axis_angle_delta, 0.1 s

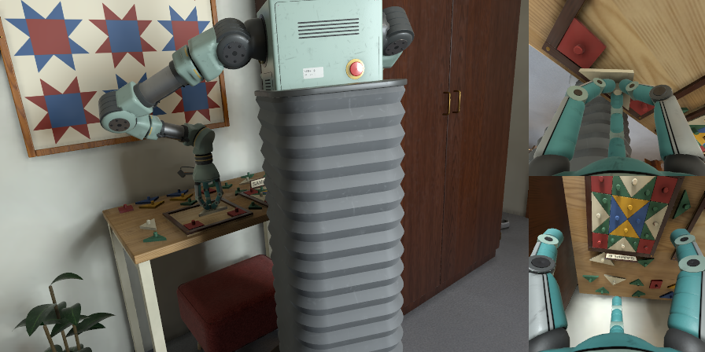R 521 26 234, 0 0 -100, 0 100 0, 142, tips 0 -82 147, 71 41 147, -71 41 147. L 283 328 68, 0 0 -100, 99 14 0, 7, tips 0 12 146, 10 -5 146, -10 -6 147. Base. Camera -905 319 462, 95 -15 -26, -18 -98 -9

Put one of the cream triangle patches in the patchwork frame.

right position: 0.0 0.0 0.0; rotation: 0.60 -0.78 -0.15 0.1
left position: -0.8 -1.7 -0.2; rotation: -0.94 0.31 0.13 0.4; gripper: 0.0; thumb: 0.0 -0.7 -0.4; index: -1.1 0.6 -0.7; middle: 1.1 0.6 -0.7
